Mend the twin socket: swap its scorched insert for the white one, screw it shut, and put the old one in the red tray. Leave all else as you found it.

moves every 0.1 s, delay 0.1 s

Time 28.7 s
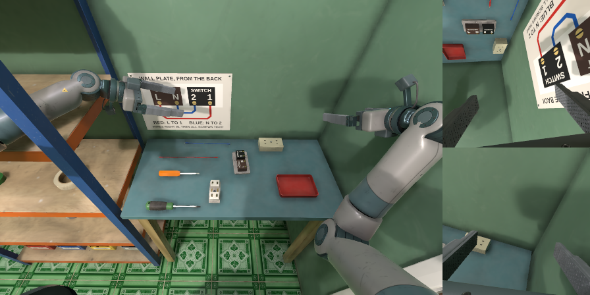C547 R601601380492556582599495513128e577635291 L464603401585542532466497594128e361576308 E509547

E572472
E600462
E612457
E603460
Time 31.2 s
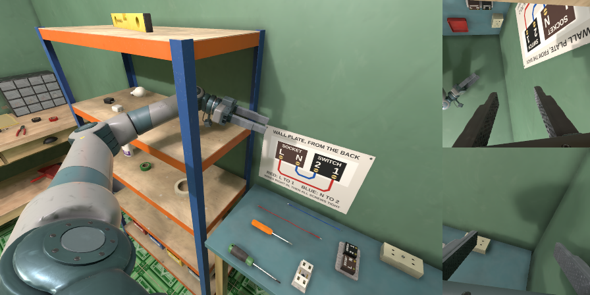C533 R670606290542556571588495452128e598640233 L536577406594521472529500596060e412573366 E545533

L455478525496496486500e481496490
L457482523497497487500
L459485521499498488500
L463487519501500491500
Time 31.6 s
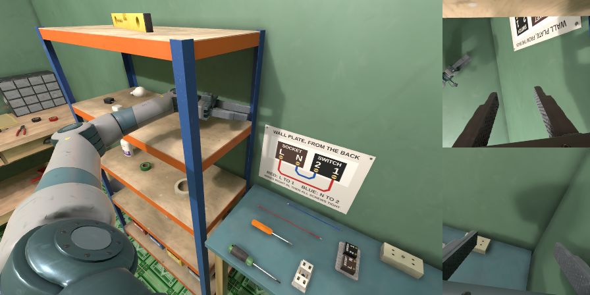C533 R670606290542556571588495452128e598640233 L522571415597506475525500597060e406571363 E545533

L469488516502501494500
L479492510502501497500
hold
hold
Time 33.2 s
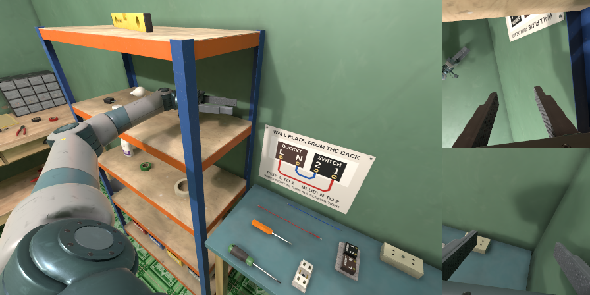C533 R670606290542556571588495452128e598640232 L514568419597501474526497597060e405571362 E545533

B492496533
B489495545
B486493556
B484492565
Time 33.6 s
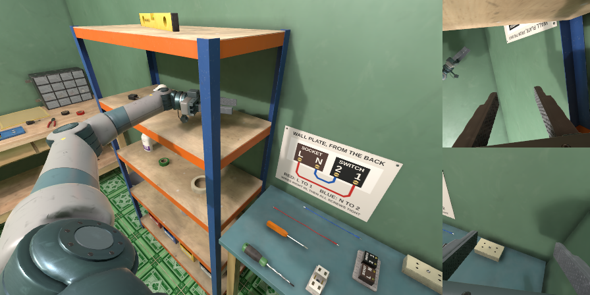C533 R670606290542556571588495452128e598640232 L513568419597501474526497597060e405571362 E545533

B483491572
B482491575
L500499498 B481490575
B482491572
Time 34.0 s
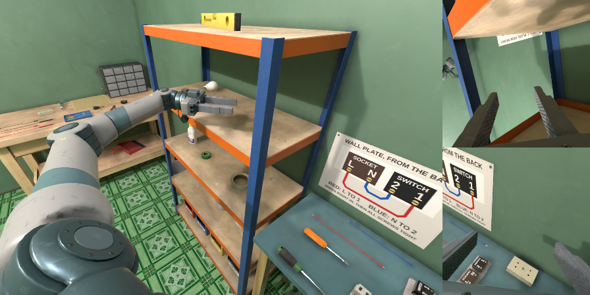C533 R670606290542556571588495452128e599640230 L513568419597501474526497597060e410571366 E545533

B484491568
B486493560
B488494550
B491496537
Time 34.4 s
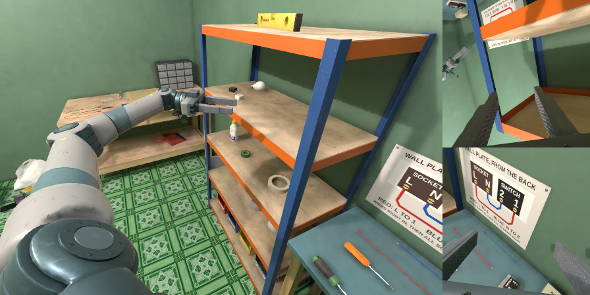C533 R670606290542556571588495452128e599640233 L514568419597501474526497597060e406571363 E545533

B494497524
B497499511
hold
hold
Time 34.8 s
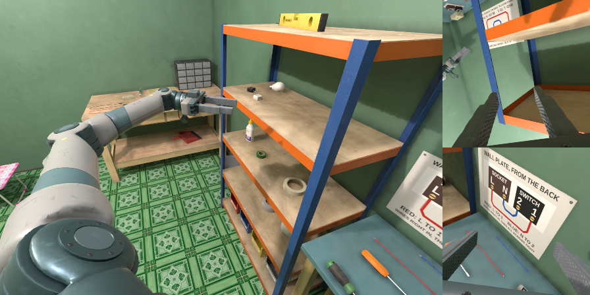C533 R670606290542556571588495452128e599640233 L514568419597501474526497597060e406571363 E545533

hold
hold
hold
hold
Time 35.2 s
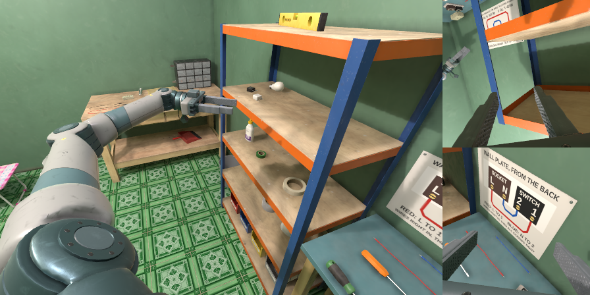C533 R670606290542556571588495452128e598640233 L513568419597501474526497597060e405571363 E545533

hold
hold
E493502
E472507
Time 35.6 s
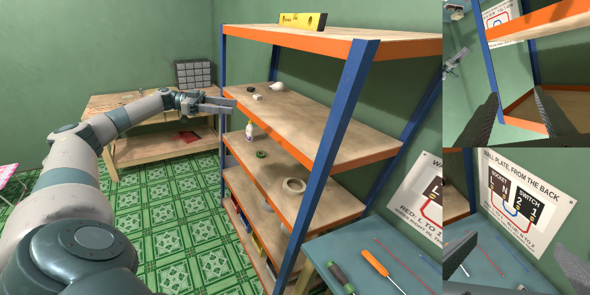C533 R669606292541556572588495453128e598640234 L511568419597501476524497597060e403571361 E544533

E440515
E406524
E378532
E360536
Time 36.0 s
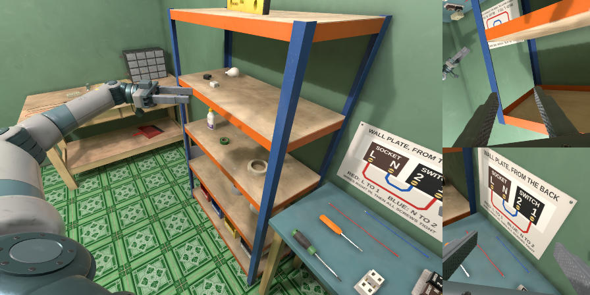C538 R640604343516556581598495484128e592638265 L450566413600501507493497600060e367569325 E526538

E355538
E364535
E386530
E419521
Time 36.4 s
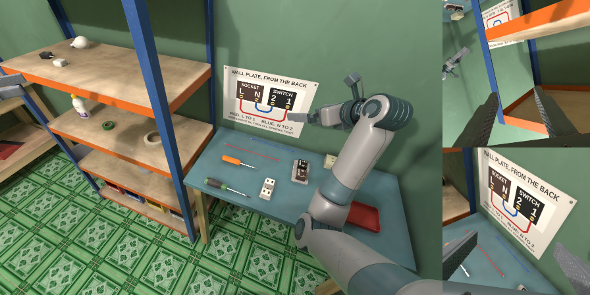C547 R554601402469556577591495541128e557635311 L357563356579501561439497579060e336566236 E492547

hold
hold
hold
hold
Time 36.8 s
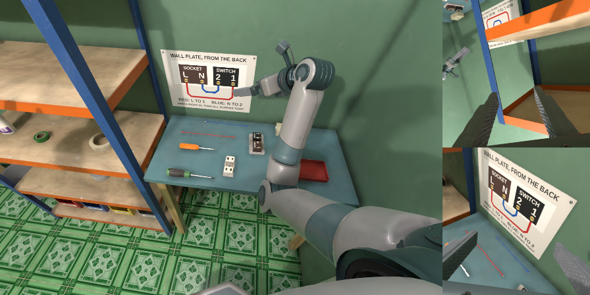C549 R527600409457556571584495554128e543634319 L339562333568501573427497568060e337565210 E483549

hold
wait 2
R491509492499496499460
R480520484499492499460
R467531476498487498460
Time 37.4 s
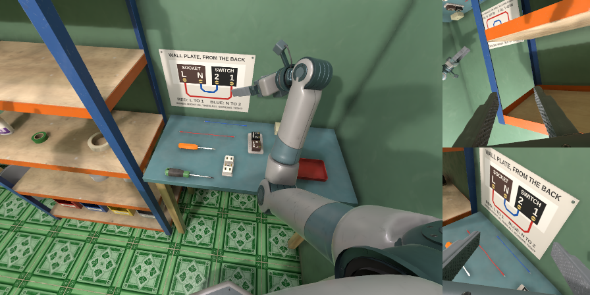C549 R524602407455557569582495558089e542635317 L339562333568501573427497568060e337565210 E483549

R461537472497484498476
R458540470497483497500e494518472
R458542469497482497500e496517472
R457542468497482497500e496516472
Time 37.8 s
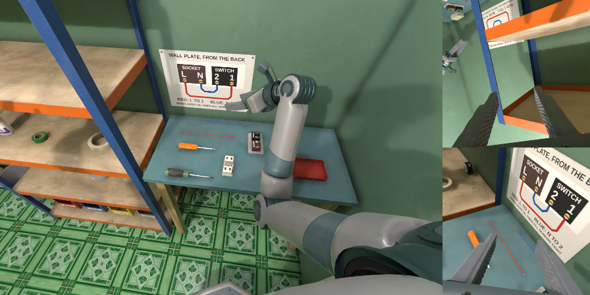C549 R510616398446561558569494572065e540641308 L339562333568501573427497568060e337565211 E483549

R457542468496482497500e495514473
R457542468496482497500
R458541468497482498500
R458542468497482498500
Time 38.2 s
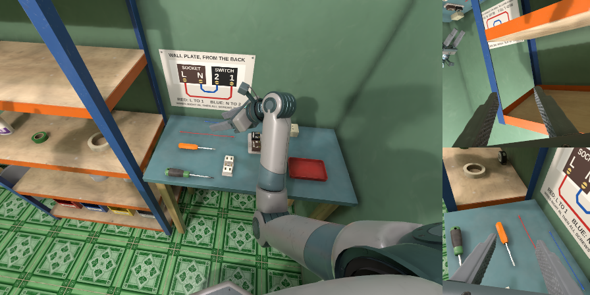C549 R493632387436565541551495586065e539646299 L339562333568501573427497568060e337565211 E483549

R458541467497482498500
R458541468497483497500
R459541467497483497500
R459541468497483497500
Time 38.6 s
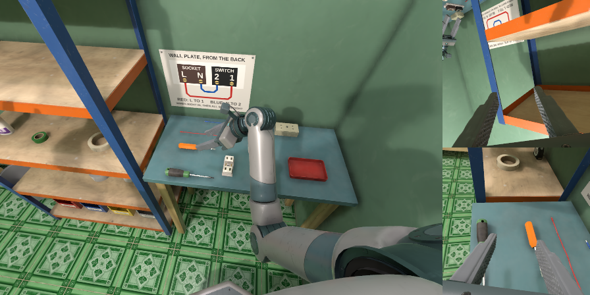C549 R481644377432568528535496594065e536649291 L339562333568501573427497568060e337565211 E483549

R460541468496483497500
R463537471497484498500
R469532474497486498500e497501496
R480521482498490499500
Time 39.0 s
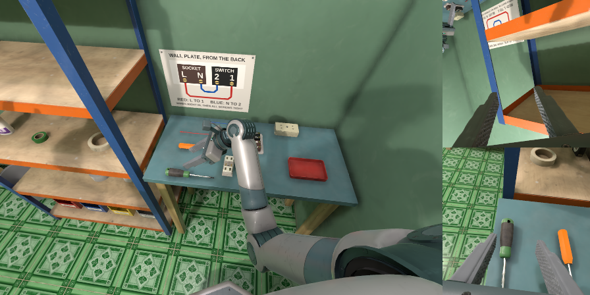C549 R468657368431571512516499599065e534650287 L339562333568501573427497568060e337565211 E483549

hold
R498503497
hold
hold
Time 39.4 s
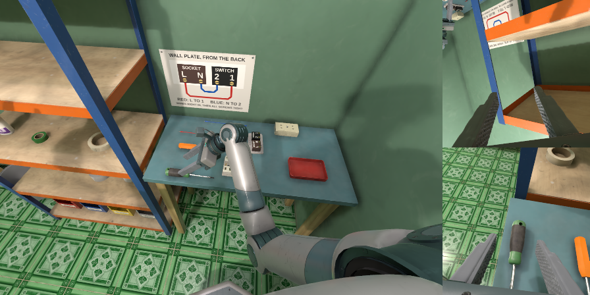C549 R465660365431572508512500599065e535650287 L339562333568501573427497568060e337565211 E483549

hold
hold
R501498499
R502497499
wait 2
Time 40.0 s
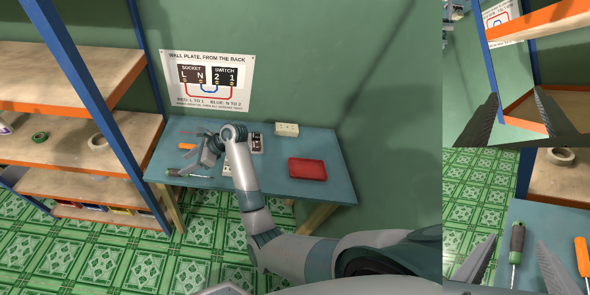C549 R465660365431572508512500599065e535650288 L339562333568501573427497568060e337565211 E483549

hold
R498515502500501500500
R494531505500502500500
R490542504
R489541504
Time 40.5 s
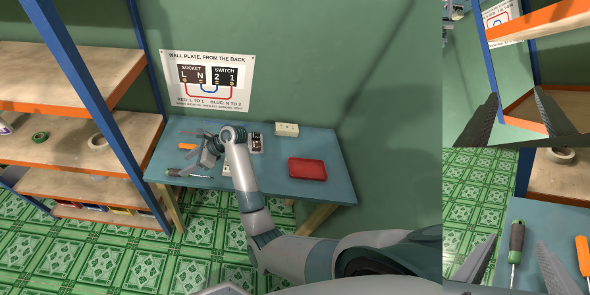C549 R464666366431572509513501599065e534650286 L339562333568501573427497568060e337565211 E483549

R491532502501501500500
R494522500
R497512499
hold
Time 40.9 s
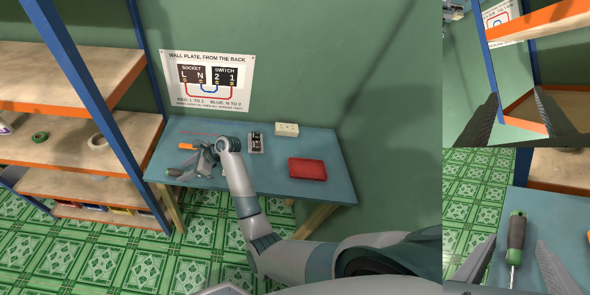C549 R460677367431572510514500599065e534651283 L339562333568501573427497568060e337565211 E483549

hold
R501499500
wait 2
R501499500500500500460
R502499500500500500460
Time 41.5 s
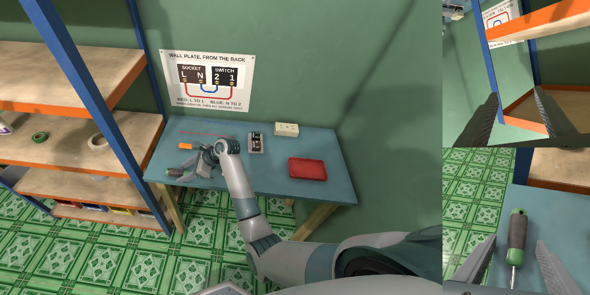C549 R460677367431572510514500599061e534651283 L339562333568501573427497568060e337565211 E483549

R502499499500500500460
R502499499500500500469
R501499499
hold
R501496500 L510502499502501502500
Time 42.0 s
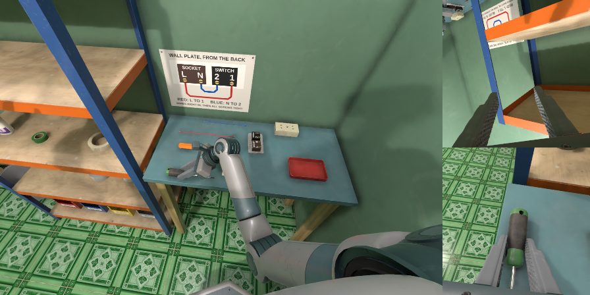C549 R460677367431572510514500599030e534651283 L339562333568501573427497568060e337565211 E483549

R501490500 L525508499506504505500
R501483500 L542515499510507509500
R501477499 L555521499513509511500
R503474499500500501500 L562523499515510513500
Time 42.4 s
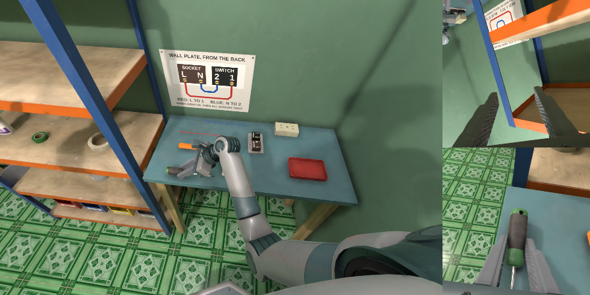C549 R460673367431572510514500599030e533651284 L350567333573500569432484572060e338567209 E483549

R506472498 L565524498516510513500
R510472497501499502500 L566525499517511514500
R515473497502498504500 L566526499517511514500
R520477496503497505500 L566526500517511514500e504522513
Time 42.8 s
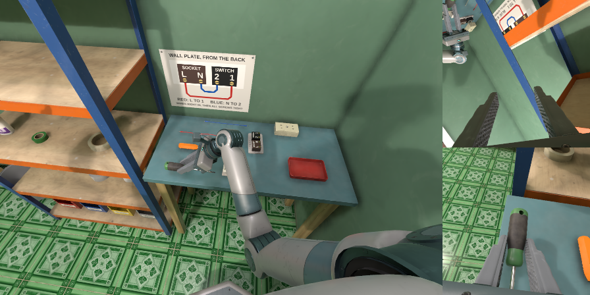C549 R463664367430570510513499599030e533650285 L371575333580500559445461574060e339573210 E483549

R524482495503497506500 L566526501516511514500e504521516
R526485494503497506500 L566526501516511514500
R528488494503497507500 L566526502516511514500
R528489494504497507500 L565527503516511514500
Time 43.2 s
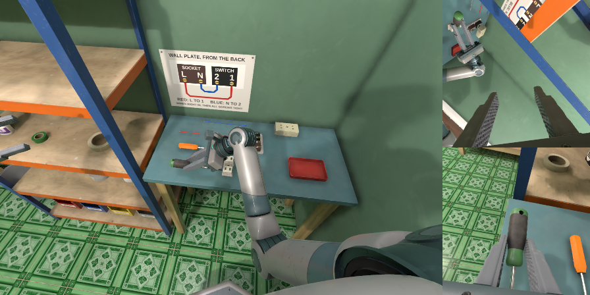C549 R471659365425565510510496599030e539652284 L392584334587503549462439570060e340580215 E483549

R529490494504497507500 L565528504516511514500
R529490494504496507500 L565528505516511514500
R529490494504496507500 L565527505516511514500e511525531
R529490494504497507500 L565527506516510514500e512523533
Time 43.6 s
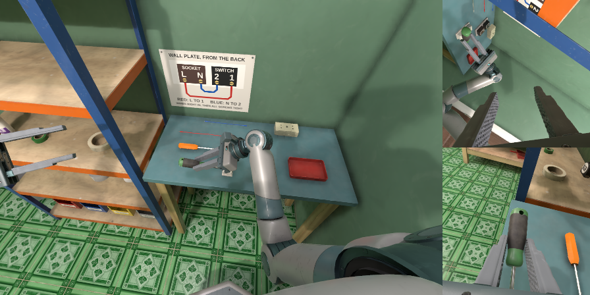C549 R481656363419558510506492599030e546654281 L416596336592510538484421559060e343590224 E483549

R529490494504497506500 L564527507516510514500e513522535
R529490494504497506500 L564528507516510514500e515523537
R529490494503497507500 L564527508517510514500e517522539
R529490494503496507500 L564527509516511514500
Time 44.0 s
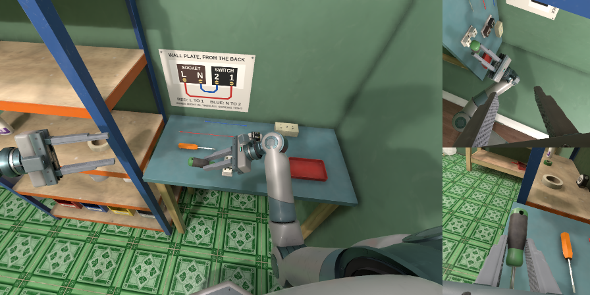C549 R489653361415552510504488599030e552655279 L435604338594517530502411545060e348597236 E483549

R529490494504496507500 L564527510516511514500
R530490494504497507500e528501496 L563528510516510514500
R529490494504497507500e536500495 L563528511516510514500
R529490493504497507500e538499496 L562527512516510514500
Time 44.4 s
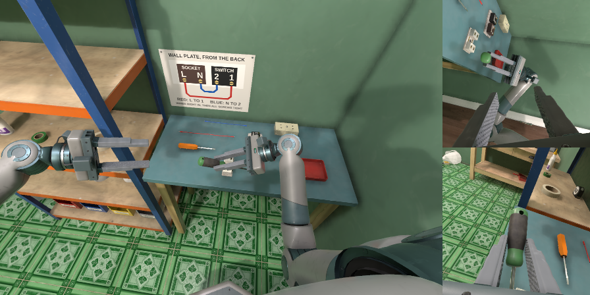C549 R499650359411545509501484599030e561656277 L456614341594527522520406526060e355604250 E483549

R529490493504497507500 L562527513516510514500
R529491494503497507500 L562528514516510513500
R528490494503497506500 L561528514516510513500
R525491494503497506500 L560527515515509513500e536505548
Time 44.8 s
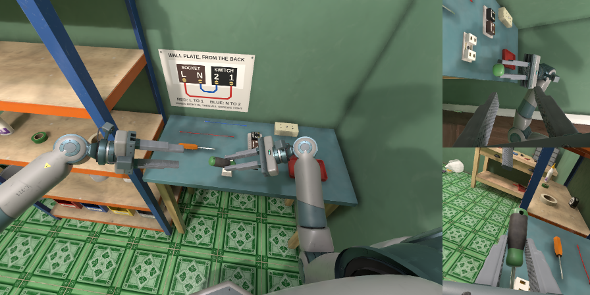C549 R508647358407537507499480598030e570655275 L476623346591537517537407505060e366608266 E483549

R523492494503497505500 L559526516515509514500
R519493495503498505500 L555524515514508513500
R516493496503498504500e516498499 L547521513513508511500
R512495497e515498500 L534515509509506508500
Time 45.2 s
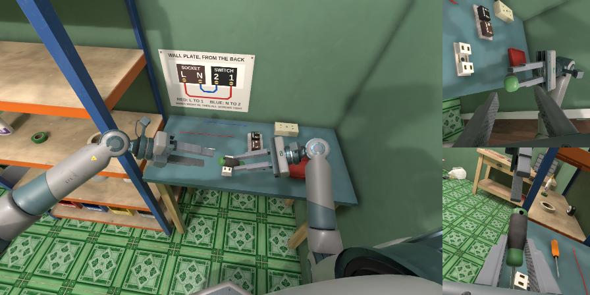C549 R515645356405532506498477597030e574655273 L495632351587547515549414486060e378609280 E483549

R507496498501499502500e512498501 L519508505
Re504499501
hold
hold
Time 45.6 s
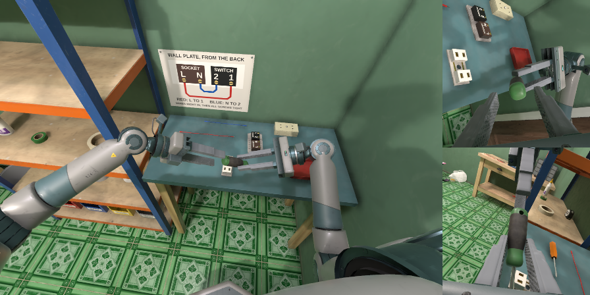C549 R516644356405530505498476597030e577654273 L500634353585550514552417481060e382609284 E483549

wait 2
R500499498 L499499498
R499500498 L498499498
hold
L498499498501500500500
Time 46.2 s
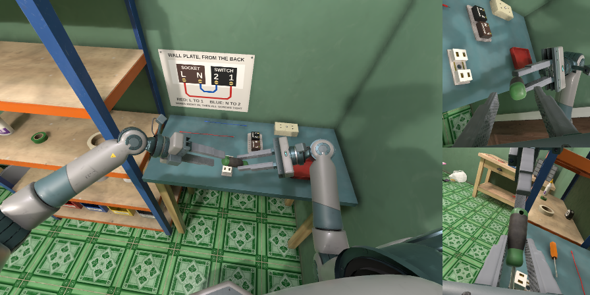C549 R516644356405530505497476597030e577655273 L499634353585550514552417481060e381609284 E483549

hold
hold
L500499499
L501500499
L510504500500499500500
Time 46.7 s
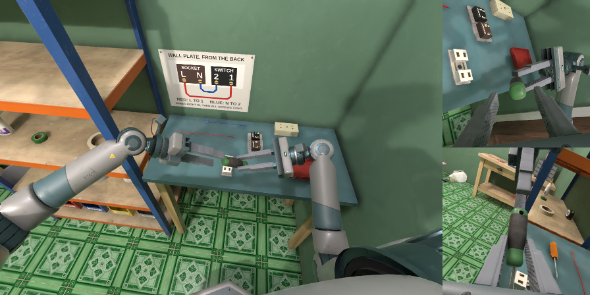C549 R516644356405530505497476597030e577655273 L499634353585550515552417480060e381609284 E483549

L521509501500498501500
L531515502
L535518504
L533518504
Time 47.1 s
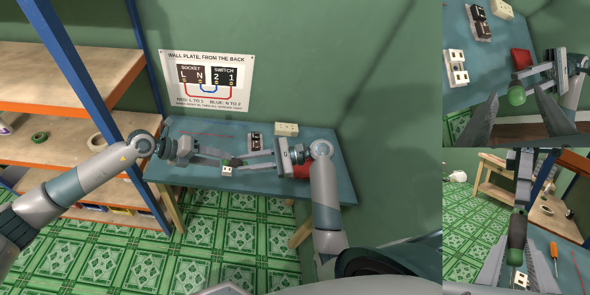C549 R516644356405530505497476597030e577655273 L508639354585551516553417481060e387612287 E483549

L526514503
L516508502
hold
L502501499
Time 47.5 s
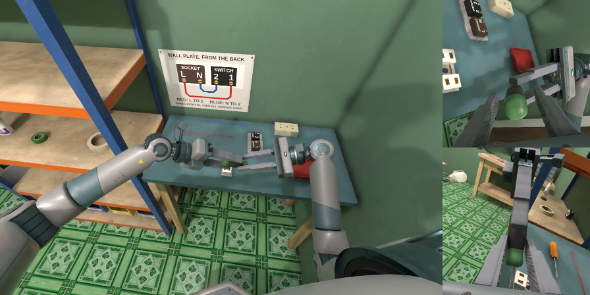C549 R516644356405530505497476597030e577655273 L515643355585551516553417481060e393614289 E483549

hold
hold
hold
L500499499500500500460
L500499499500500500460
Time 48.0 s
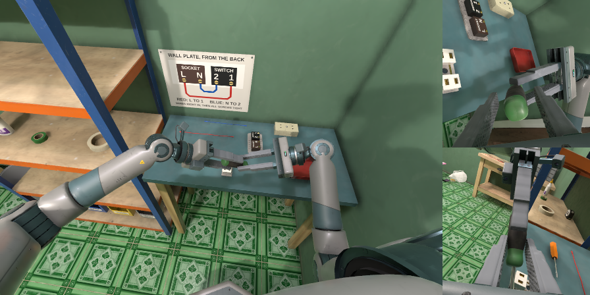C549 R516644356405530505497476597030e577655273 L515643355585551516553417481029e393614289 E483549

L499499499500500500460
L499498499500500500490
L499498499500500500490
L500499499500500500490
L500499499
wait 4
R499499498500500500540
R499499499500500500540
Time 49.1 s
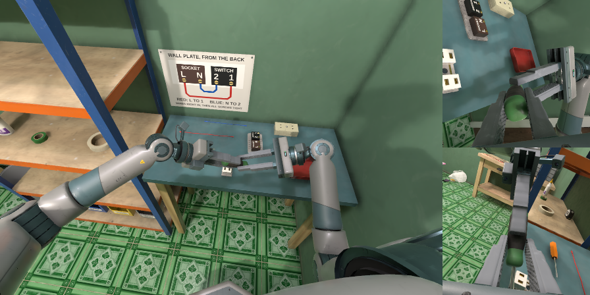C549 R516644356405530505498476597030e577655273 L515643355585551516553417481029e393614289 E483549

R499499499500500500540
R500498499500500499540
R500499499500500499540
R500499499501500500519
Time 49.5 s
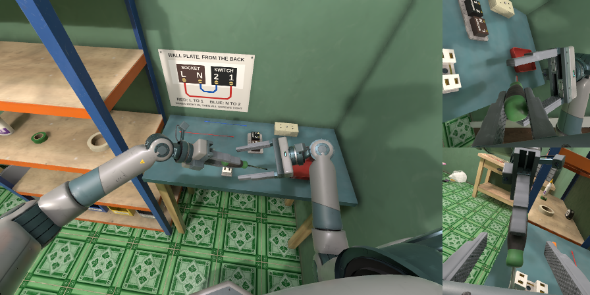C549 R516644356405530505498476597120e577654273 L515643355584551516553417482029e393614289 E483549

hold
hold
R506496498500500500500
R521492497
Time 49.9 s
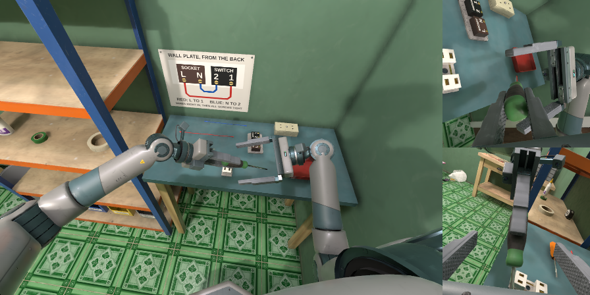C549 R516644356405530505498475597128e577655273 L515643355585551516553417482029e393614289 E483549

R537488499499502500500e538491501
R550486505499505500500e546488498
R551489513498510500500 L497497498500499502500
R541495522496516500500 L490494498500500504500
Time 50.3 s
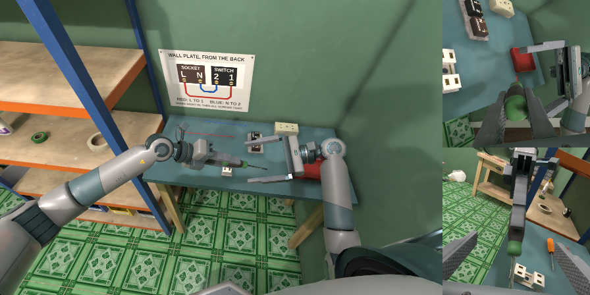C549 R528641356405530508501477597128e590651272 L515643355584551516553417482029e393614289 E483549

R528502529495520500500 L481491498499500508500
R520505533494522500500 L474489498498500510500
R519507534495523500500 L470487498498500512500
R519508534495523499500 L468485498498500513500
